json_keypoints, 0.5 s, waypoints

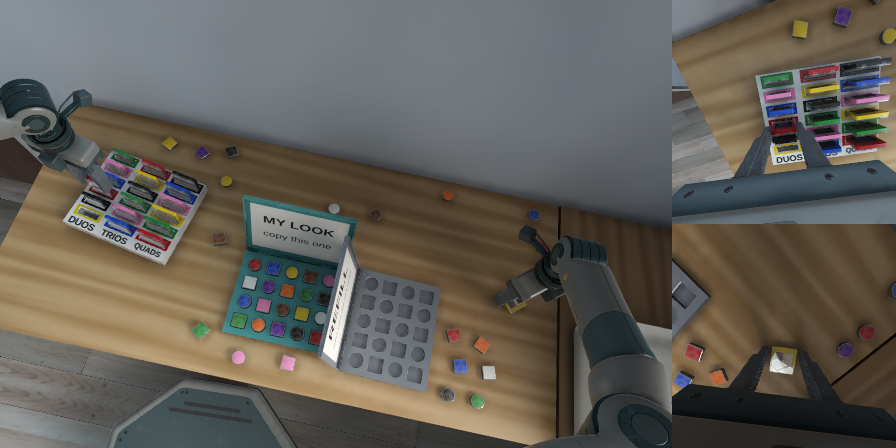R 545 -684 20, 0 0 -100, 56 -83 0, 58. L 629 261 75, -1 0 -100, -24 -97 0, 45. Camera 251 -254 978, 38 -2 -93, 14 -99 7
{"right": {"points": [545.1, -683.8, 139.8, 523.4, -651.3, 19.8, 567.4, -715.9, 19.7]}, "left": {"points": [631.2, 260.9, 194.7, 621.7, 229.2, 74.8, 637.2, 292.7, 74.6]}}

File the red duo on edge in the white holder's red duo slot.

{"right": {"points": [544.6, -684.5, 133.1, 523.0, -652.0, 13.1, 566.9, -716.6, 13.1]}, "left": {"points": [631.1, 261.4, 173.2, 622.5, 232.7, 53.2, 636.6, 290.5, 53.1]}}
